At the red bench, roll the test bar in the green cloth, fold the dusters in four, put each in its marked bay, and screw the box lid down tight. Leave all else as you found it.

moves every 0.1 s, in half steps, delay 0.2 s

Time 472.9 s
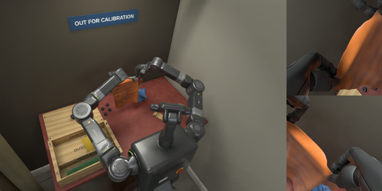C544 R510715518489599509427486567000t514539625i525552626m507553626r490543556l478541551e604698476 L467715495472596509516514402000t516459625i525449626m505451626r490457556l478458551e440688402

hold
hold
hold
hold
hold
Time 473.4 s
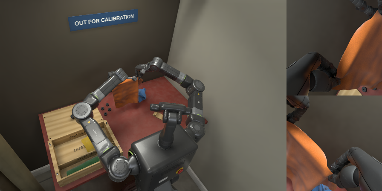C544 R510715518489599509427486567000t514539625i525552626m507553626r490543556l478541551e604698476 L467715495472596509516514402000t516459625i525449626m505451626r490457556l478458551e440688402

hold
hold
hold
hold
hold
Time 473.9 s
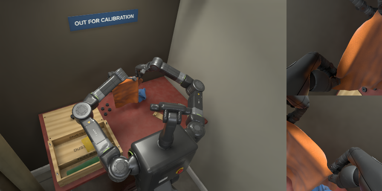C544 R510715518489599509427486567000t514539625i525552626m507553626r490543556l478541551e604698476 L467715495472596509516514402000t516459625i525449626m505451626r490457556l478458551e440688402

hold
hold
hold
hold
hold
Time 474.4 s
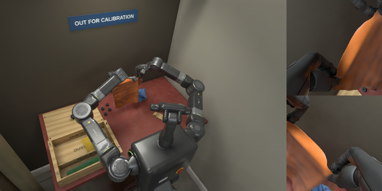C544 R510715518489599509427486567000t514539625i525552626m507553626r490543556l478541551e604698476 L467715495472596509516514402000t516459625i525449626m505451626r490457556l478458551e440688402

hold
hold
hold
hold
hold
hold
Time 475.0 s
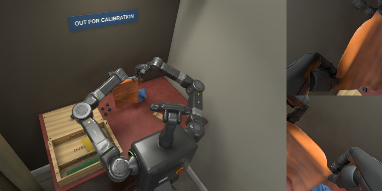C544 R510715518489599509427486567000t514539625i525552626m507553626r490543556l478541551e604698476 L467715495472596509516514402000t516459625i525449626m505451626r490457556l478458551e440688402

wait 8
R502498495497500503500 L501492493
R505500491493500505500 L502486490502498499500
R507502491492500508500 L506480489504498498500
R507502491490502508500 L509480490504500500500
R506504489489502509500 L509478490504500500500
R505504487488500512500 L509478490504500500500
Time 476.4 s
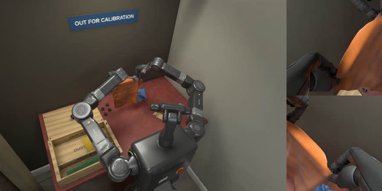C544 R510716517486599505428486568000t514539625i525552626m507553626r490543556l478541551e605699476 L468713494472596510517515403000t516459625i525449626m505452626r490457556l478458551e440687401

R507506486488500512500e518506497 L511476489506500498500
R507506486488502512500 L512474488506498498500
R506506484486502513500 L514472487504498500500
R506506484486500513500 L514474487504500500500
R505506485486500513500 L517472489506500500500
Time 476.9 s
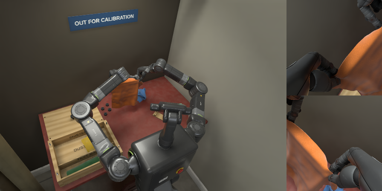C544 R512718515477597495430487570000t514539625i525552626m507553626r490543556l478541551e610701475 L471708492473595514518519404000t516459625i525449626m505452626r490457556l478458551e440684400

R504506483484502513500 L515472489506498500500
R503506481482502514500 L517472489506498500500
R502504480483502516500 L519472488506500500500
R504506479485500515500 L521472489506500500500
R502506480483500516500 L521472489506498500500
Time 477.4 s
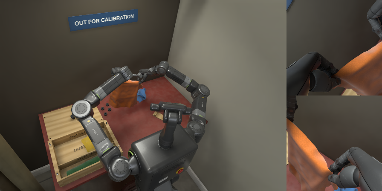C544 R513720510465592482432489573000t514539625i525551626m507553626r490543556l478541551e615706474 L475701490473594518519524405000t516459625i525449626m505452626r490457556l478458551e441681400

R503506481482502514500 L521474489506498500500
R502504480482502514500 L521474489506498500500
R502504480483502516500 L521474489506500500500
R502506480483502516500 L521472489506500500500
R500504478483500516500 L521474489506498500500
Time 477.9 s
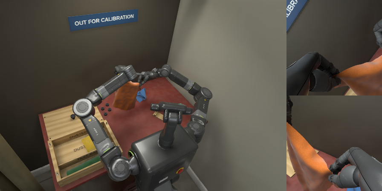C544 R513721506453583469435491575000t514539625i524551626m507553626r490543556l478541551e620710472 L481695488473593523520529407000t516459625i525449626m505452626r490457556l478458551e443678400

R500504478482500514500 L521474489506498500500e515480500
R500504478484502513500 L522476491
R500502478484502513500e520510490 L520478491504500500500
R500500480485502515500 L520478491506498500500
R499502481486500513500 L520480491506498500500
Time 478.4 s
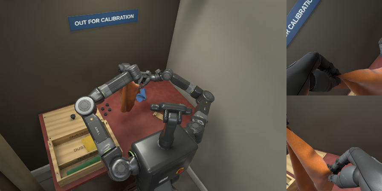C544 R513723500442570458437494577000t514539625i524551626m507553626r490543556l478541551e624715470 L487689486473592528521534408000t516459625i525449626m505452626r490457556l478458551e446674400

R499502481486500513500 L520482491506500498500
R499500481486502513500 L518482492506500498500
R497500482488502512500 L518482492504498500500
R497500482489500509500 L518484492504498500500
R497500484489500509500 L517486493504500500500
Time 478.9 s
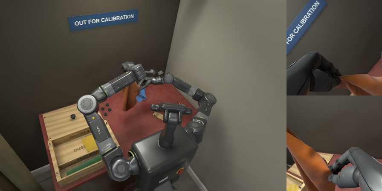C544 R513723496434556450438497579000t514539625i524551626m507553626r490543556l478541551e628718467 L492684485474591532522538410000t516459625i525449626m505452626r490457556l478458551e449672401

R497498484489502509500 L515488494504500500500
R497498484490502508500 L515488494
R498498486492500508500 L512490493504500498500
R498498490 L507492495
hold
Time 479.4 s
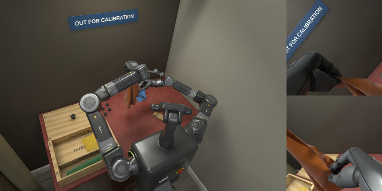C544 R512723492429545446439500579000t514539625i524551626m507553626r490543556l478541551e630720466 L497681485473590535522541412000t516459625i525449626m505452626r490457556l478458551e452670402

hold
R498498496500500500500
hold
hold
hold
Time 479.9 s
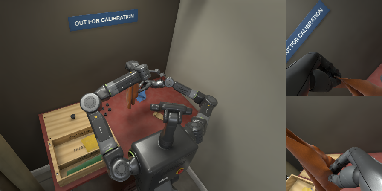C544 R512723491429543445439500579000t514539625i524551626m507553626r490543556l478541551e631721466 L498680485473589536523542412000t516459625i525449626m505452626r490457556l478458551e453669402

Rt502512495i498497498m499496497r500499502l500500501
Rt502498498i500510501m500507499r500497503l501498505
Rt501487499i501516500m500515499r500498508
Rt501483500i500516499m500516500r500499505l501498507
Rm500510501r500500503
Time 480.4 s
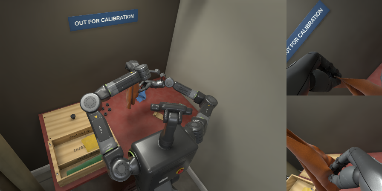C544 R512723491428543445439500579000t514540624i524554626m506555625r490542558l478541552e631721466 L498680484473589536523542412000t516459625i525449626m505452626r490457556l478458551e453669402

Rt500494500r500500502l500500503
Rr500500502
Rr500500502
Rr500500502
R499498498
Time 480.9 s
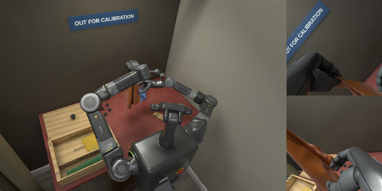C544 R512723491428543445439500579031t515524624i524570625m506570626r490540564l479539559e631721466 L498680484473589536523542412000t516459625i525449626m505452626r490457556l478458551e453669402

R507500501499500503500
R515502505
R521504509497502503500 L500498496
R525506509495500504500
R529508512496500506500
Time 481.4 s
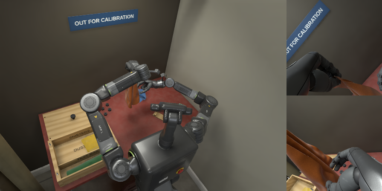C544 R513723492428542445439500579031t515524624i524570625m506570626r490540566l479539559e632721465 L498680484473589536523542412000t517459625i525449626m505452626r490457556l478458551e453669402

R531508513496500506500
R531508513496500506500
R531508513496500506500
R531508511496500506500
R528508510
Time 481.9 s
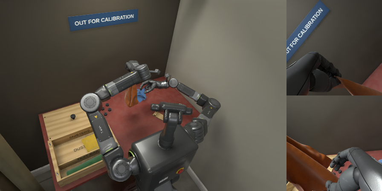C544 R521726496426536443439500579031t515524624i524570625m506570626r490540566l479539559e636723461 L498680484473589536523542412000t517459625i525449626m505452626r490457556l478458551e453669402

R524506510497500503500
R521504509497500503500
R512502503
hold
hold
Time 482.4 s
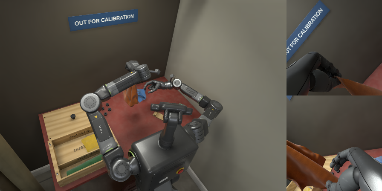C544 R528728499424531442439500580031t515524624i524570625m506570626r490540566l479539559e639725458 L498680484473589536523542412000t517459625i525449626m505452626r490457556l478458551e452669402

hold
hold
hold
hold
hold
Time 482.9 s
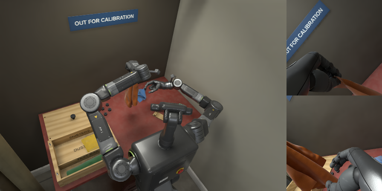C544 R529728499424531442439500580031t515524624i524570625m506570626r490540566l479539559e639725458 L498680484473589536523542412000t517459625i525449626m505452626r490457556l478458551e452670402

hold
hold
hold
hold
hold
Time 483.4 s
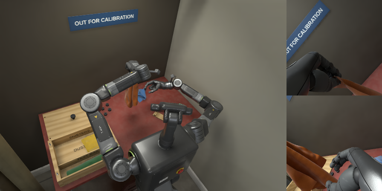C544 R529728499424531442439500580031t515524624i524570625m506570626r490540566l479539559e639725458 L498680484473589536523542412000t517459625i525449626m505452626r490457556l478458551e452669402

hold
hold
hold
hold
hold
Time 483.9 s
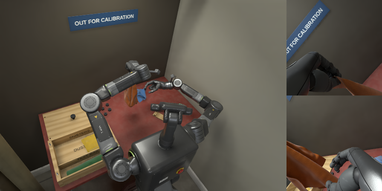C544 R529728499424531442439500580031t515524624i524570625m506570626r490540566l479539559e639725458 L498680484473589536523542412000t517459625i525449626m505452626r490457556l478458551e452669402

hold
hold
hold
hold
hold
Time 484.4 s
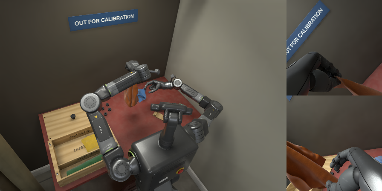C544 R529728499424531442439500580031t515524624i524570625m506570626r490540566l479539559e639725458 L498680484473589536523542412000t517459625i525449626m505452626r490457556l478458551e452669402

hold
hold
hold
hold
hold
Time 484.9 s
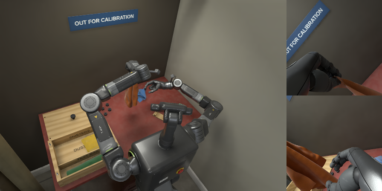C544 R529728499424531442439500580031t515524624i524570625m506570626r490540566l479539559e639725458 L498680484473589536523542412000t517459625i525449626m505452626r490457556l478458551e452669402

hold
hold
hold
hold
hold
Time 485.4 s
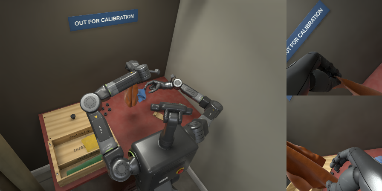C544 R529728499424531442439500580031t515524624i524570625m506570626r490540566l479539559e639725458 L498680484473589536523542412000t517459625i525449626m505452626r490457556l478458551e452669402

hold
hold
hold
hold
hold
hold
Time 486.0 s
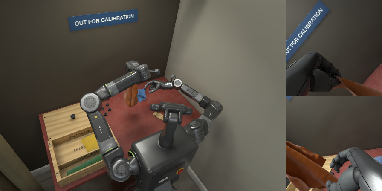C544 R529728499424531442439500580031t515524624i524570625m506570626r490540566l479539559e639725458 L498680484473589536523542412000t517459625i525449626m505452626r490457556l478458551e452669402

hold
hold
hold
hold
hold
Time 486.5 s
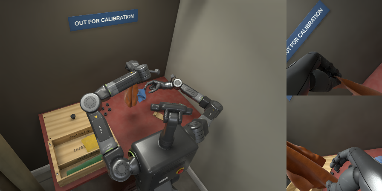C544 R529728499424531442439500580031t515524624i524570625m506570626r490540566l479539559e639725458 L498680484473589536523542412000t517459625i525449626m505452626r490457556l478458551e452669402

hold
hold
hold
hold
hold
hold
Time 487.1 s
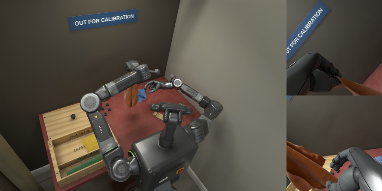C544 R529728499424531442439500580031t515524624i524570625m506570626r490540566l479539559e639725458 L498680484473589536523542412000t517459625i525449626m505452626r490457556l478458551e452669402

hold
hold
hold
hold
hold
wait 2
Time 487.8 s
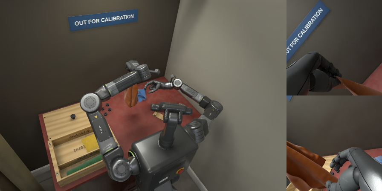C544 R529728499424531442439500580031t515524624i524570625m506570626r490540566l479539559e639725458 L498680484473589536523542412000t517459625i525449626m505452626r490457556l478458551e452669402

hold
hold
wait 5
R495498489498498501500e506494498
R492498482
R490496476499496503500
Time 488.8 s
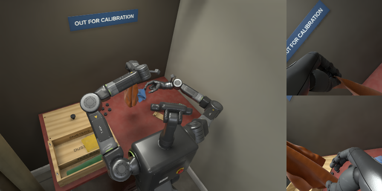C544 R529728499424531442439500579031t515524624i524570625m506570626r490540566l479539559e639725458 L498680484473589536523542412000t517459625i525449626m505452626r490457556l478458551e452669402

R487498473499496503500
R486498471499494503500
R485498469499494503500
R484498468499494503500
R482500467498494501500
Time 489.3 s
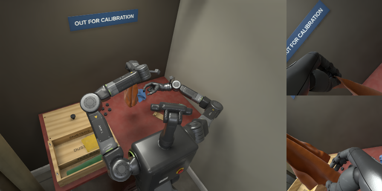C544 R526728493426528439436500577031t515524624i524570625m506570626r490540566l479539559e640725458 L498680484473589536523542412000t517459625i525449626m505452626r490457556l478458551e453670402

R480500467498492501500
R478500468497492503500
R477500471497492503500
R478500473499492503500
R478500473500492500500
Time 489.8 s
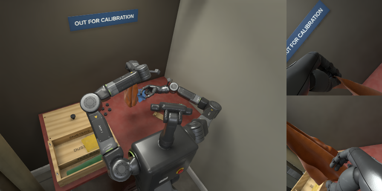C544 R521729485430525434431500573031t515524624i524570625m506570626r490540566l479539559e638727459 L498680484473589536523542412000t517459625i525449626m505452626r490457556l478458551e453670402

R478502474500494500500
R477500477498494501500
R477502477
R480502478500498500500
R484502478
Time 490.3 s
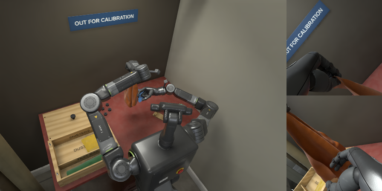C544 R516729479434524429427500568031t515524624i524570625m506570626r490540566l479539559e634729461 L498680484473589536523542412000t517459625i525449626m505452626r490457556l478458551e453670402

R485500480
R486500482
R488500481
R489500485
R494498490
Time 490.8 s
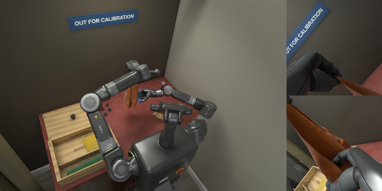C544 R512730475434524429427500568031t515524624i524570625m506570626r490540566l479539559e632730462 L498680484473589536523542412000t517459625i525449626m505452626r490457556l478458551e453670402

hold
hold
hold
hold
hold
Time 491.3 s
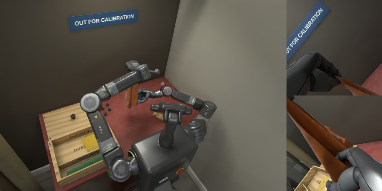C544 R511731474434524429427500568031t515524624i524570625m506570626r490540566l479539559e632730462 L498680484473589536523542412000t517459625i525449626m505452626r490457556l478458551e453670402

hold
hold
hold
hold
hold
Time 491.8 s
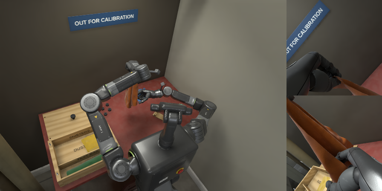C544 R511731474434524429427500568031t515524624i524570625m506570626r490540566l479539559e632730462 L498680484473589536523542412000t517459625i525449626m505452626r490457556l478458551e453670402

hold
hold
hold
hold
hold
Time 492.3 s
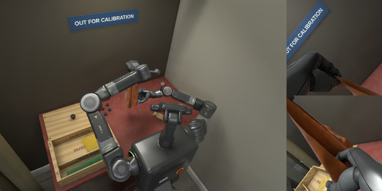C544 R511731474434524429427500568031t515524624i524570625m506570626r490540566l479539559e632730462 L498680484473589536523542412000t517459625i525449626m505452626r490457556l478458551e453670402

hold
hold
hold
hold
hold
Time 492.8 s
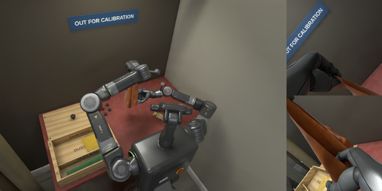C544 R511731474434524429427500568031t515524624i524570625m506570626r490540566l479539559e632730462 L498680484473589536523542412000t517459625i525449626m505452626r490457556l478458551e453670402

hold
hold
hold
hold
hold
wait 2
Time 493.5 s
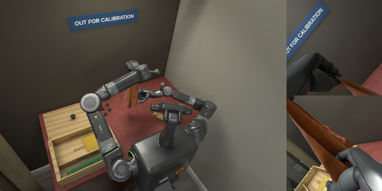C544 R511731474434524429427500568031t515524624i524570625m506570626r490540566l479539559e632730462 L498680484473589536523542412000t517459625i525449626m505452626r490457556l478458551e453670402

hold
hold
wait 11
R501500502t500505500i500496500m500494499
R505502507e502498499
R506502508m500495500e502498499
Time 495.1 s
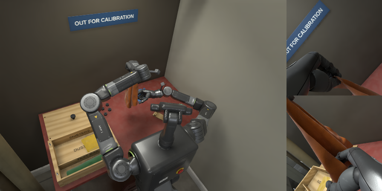C544 R511731474434524429427500568031t515524624i524570625m506570626r490540566l479539559e632730462 L498680484473589536523542412000t517459625i525449626m505453626r490457556l478458551e453670402

R505502507t500504500i500496500m500496500e502500499
R500500504m500496500e498502501
R497500503t500504500i500496500m500495500e496502502
R494498502t500504500i500496500m500495500e494502502
R494498502t500504500i500496500m500495500e494502502
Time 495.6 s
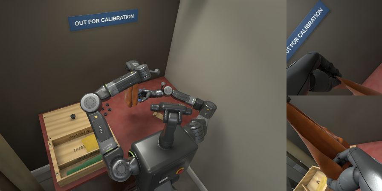C544 R512732476434524429427500568017t515530624i524564625m506562625r490540566l479539559e632730462 L498680484473589536523542412000t517459625i525449626m505453626r490457556l478458551e453670402

R494496500t500504500i500496500m500495500e493502503
R494496500t500504500i500496500m500495500e493504503
R496498500t500504500i500496500m500495500e496502502
Rt500504500i500496500m500495500e498500501
Rt500504500i500495500m500495500
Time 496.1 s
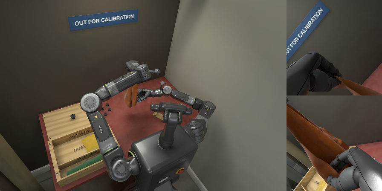C544 R511731477434524429427500568005t515536624i524558625m506554625r490540566l479539559e631731463 L498680484473589536523542412000t517459625i525449626m505453626r490457556l478458551e453670402

Rt500505500i500495500m500495500
Rt500506500i499495500
Rt500505500i499494499
Rt500507498i499497499m499495498
Rt501514496i498494498m499492496r500500498l500500499
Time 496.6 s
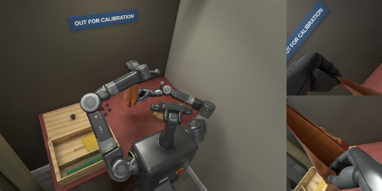C544 R510732477434524429427500568000t515537626i525553626m507550627r490540566l479539559e630731463 L498680484473589536523542412000t517459625i525449626m505453626r490457556l478458551e453669402

Rt502520493i498492497m498490494r500500497l500500497
Rt502522492i498492497m498489494l501500497
Rr500500497
Rr500500497l501501498
Rl500500498
